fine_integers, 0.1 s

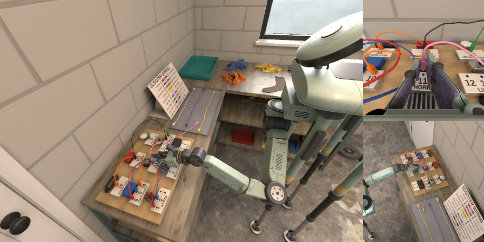R 795 332 88, 94 4 -35, 4 -100 -1, 12. Base. Camera 439 808 812, 28 -71 -64, -94 -33 -5
79474,33191,8765,-25477,-401,-17762,1206,0,0,0

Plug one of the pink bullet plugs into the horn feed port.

79374,33291,7965,-25517,-560,-17950,654,0,8,2
